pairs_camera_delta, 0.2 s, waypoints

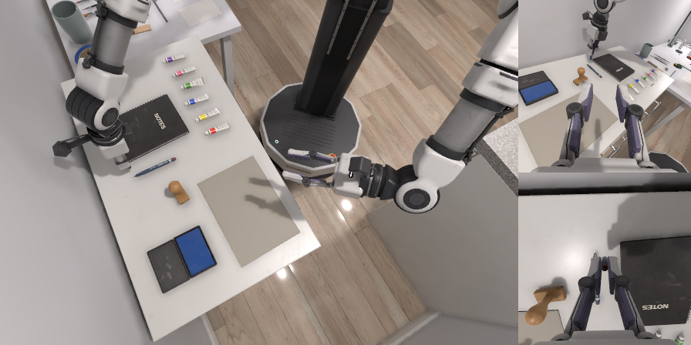R -348 -29 717, -19 42 89, -49 -83 28, 8. L 68 -15 559, -94 -20 29, 26 -95 19, 32. Camera 753, 5 -35 -94

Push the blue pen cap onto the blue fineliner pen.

R: position x=+32 y=-17 z=-46 rotation rx=+1.4 ry=+0.3 rz=-6.9 grip=-3 | L: position x=+2 y=+0 z=+0
